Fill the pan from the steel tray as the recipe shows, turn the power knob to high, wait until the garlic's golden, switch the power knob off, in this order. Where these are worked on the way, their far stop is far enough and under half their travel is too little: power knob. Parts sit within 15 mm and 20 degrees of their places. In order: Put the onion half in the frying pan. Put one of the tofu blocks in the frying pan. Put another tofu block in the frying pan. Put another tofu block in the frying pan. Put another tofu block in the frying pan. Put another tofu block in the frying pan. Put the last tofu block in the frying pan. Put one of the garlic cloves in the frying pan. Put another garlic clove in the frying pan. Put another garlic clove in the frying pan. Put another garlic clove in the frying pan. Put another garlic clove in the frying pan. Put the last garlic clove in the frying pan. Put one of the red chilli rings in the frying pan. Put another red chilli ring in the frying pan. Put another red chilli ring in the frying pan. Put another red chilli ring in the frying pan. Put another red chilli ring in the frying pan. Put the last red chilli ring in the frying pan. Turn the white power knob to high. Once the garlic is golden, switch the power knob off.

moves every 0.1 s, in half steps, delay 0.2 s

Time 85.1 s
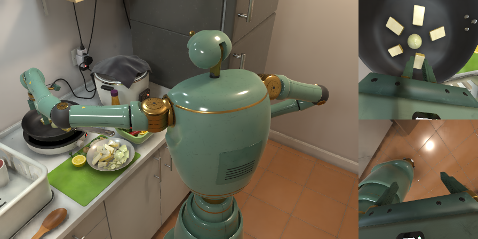C537 R598787568500600500592500540110e661696559 L355720540502600500549499413022e402669484

L484510496
L494504497
hold
L500500500500500502500
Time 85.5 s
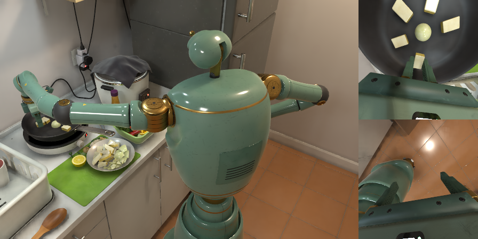C537 R598787567500600500592500540110e661696559 L349723539501600500555499416021e402669489

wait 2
L500498498
hold
L500500500
L500510498
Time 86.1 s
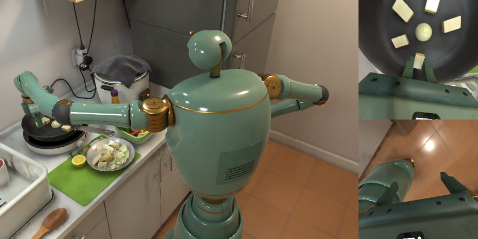C537 R598787567500600500592500540110e661696559 L349723539500600500554500416021e402669489

L500522498
L500528498
L500528500
L502520500
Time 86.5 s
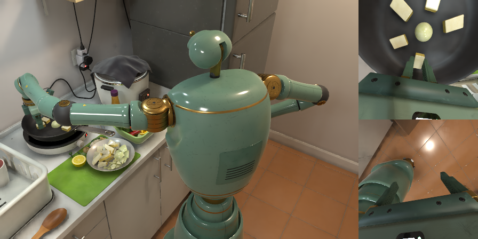C537 R598787567500600500592500540110e661696559 L349726539500600500555500416021e402670489

L502512498
L500504498
L500500498500500500507
L500500500
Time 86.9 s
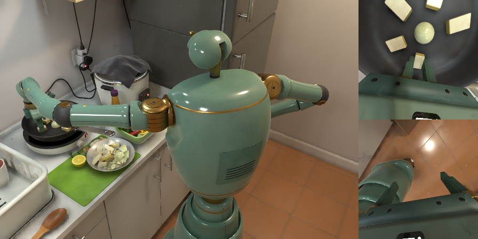C537 R598787567500600500592500540110e661696559 L349730539500600500554500416021e402671489

hold
hold
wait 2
L500474500
L504452499500498500500
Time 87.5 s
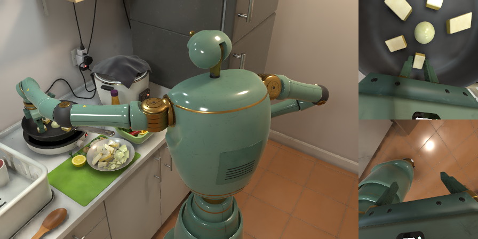C537 R598787567500600500592500540110e661696559 L349730539500600500555500416028e402671489

L523446497500488500500
L545454497500476498500
L567466498502468498500
L581476500502462498505
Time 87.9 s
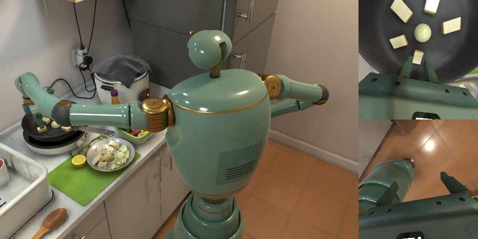C537 R598787568500600500592500540110e661696559 L351723539500600500557500418028e402669487

L588480505501460496500
L588480509501460496500
L587478511503462496500
L587478513503462496500
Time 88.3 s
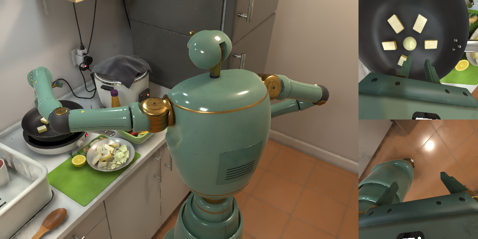C537 R599787567500600500592500540110e661696559 L367717539500600501577501436033e403668475

L589478515503460496500
L588478517503460496500
L588478521501462496500
L586478523500462498500
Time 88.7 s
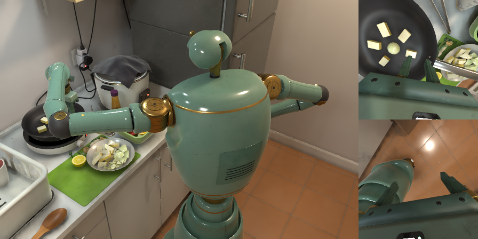C537 R598787567500600500592500540110e661696559 L385712541501600504592501461033e404668470

L587480525502460498500
L587482527502460498500
L585482529502462498500e493480531
L584484533502462498500e494476540
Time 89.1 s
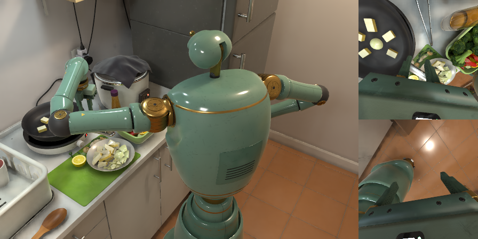C537 R598787568500600500592500540110e661696559 L404707546500600505599501489033e403667472

Re500502498 L586488533502460498500e495474546
L586492535502460498500
L583494539502462498500
L583498539502462498500
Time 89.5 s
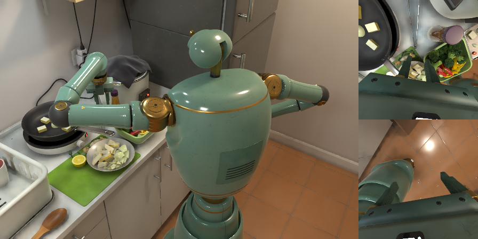C537 R599787567500600500592500540110e661696559 L422704552498600507598501518033e402662480

L583504541504462501500
L581510543504462501500
L578516544502462500500
L576524546502462500500
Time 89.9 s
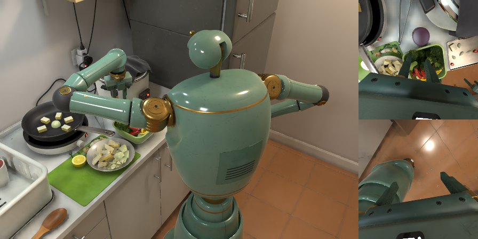C537 R599787567500600500592500540110e661696559 L439704560495600508589501545033e403656495

L572532547504462501500
L570538547504460501500
L564546548502460500500
L558554547502462500500
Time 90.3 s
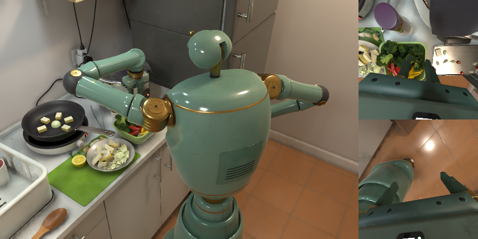C537 R599787568500600500592500540110e661696559 L455709570492599507573501568033e409651514

L550562542502464500500
L543564539504464501500
L532560531504468501500
L523554524502474500500
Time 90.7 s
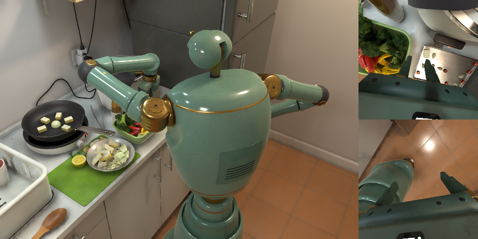C537 R599787568500600500592500540110e661696559 L468720579489599505550501586033e418651532

L512542516502482500500
L507530509502488500500
L501516504502494500500
L502506500500498500500
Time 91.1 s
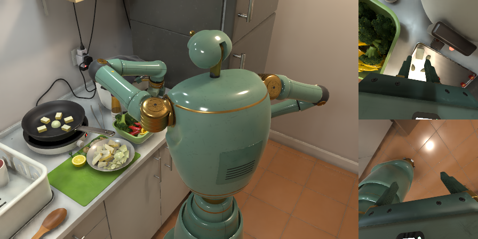C537 R599787568500600500592500540110e661696559 L473732585487599504532501595033e424656541

hold
hold
hold
L496514501500498500500
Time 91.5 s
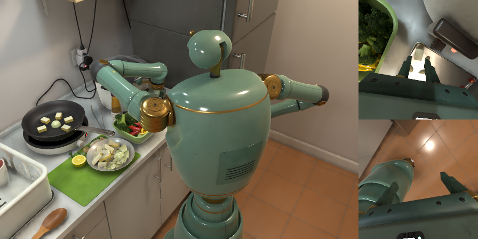C537 R599787568500600500592500540110e661696559 L473734585487599504529500596033e425657542

L493528503
L493536503
L494534501
L496526499
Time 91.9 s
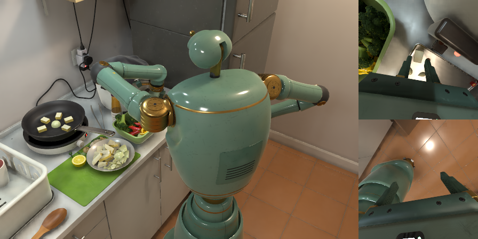C537 R599787568500600500592500540110e661696559 L473738586487599503528501596033e425659542

L498516500
hold
hold
L500500500500500500497
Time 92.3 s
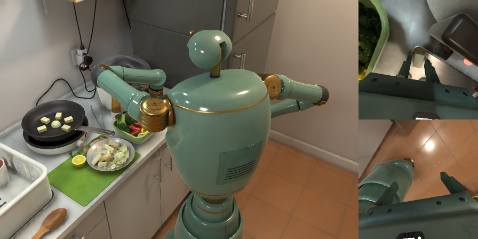C537 R599787568500600500592500540110e661696559 L472743586487599503528501596033e425663543

L500500500500500500496
hold
L500498498502500500497
hold
